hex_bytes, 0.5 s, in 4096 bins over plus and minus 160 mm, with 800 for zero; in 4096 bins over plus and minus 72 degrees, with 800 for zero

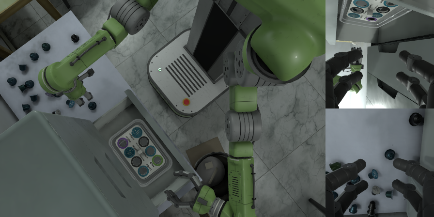R -303 1071 155, 0 100 0, 57 0 -82, 38, tips 18 -27 146, 18 27 147, -18 27 147, -18 -27 147. L 43 1034 -180, -84 36 40, -43 0 -90, 54, tips 19 35 147, 18 -34 147, -18 -35 147, -18 35 147. Base. Camera 1230, 0 100 8, 100 0 0

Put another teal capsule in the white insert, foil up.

7424E4BA17DB8F19E6B1C80080080080080080080080080080080080080080080080080080092A800800800800800800800800800800800800800800800
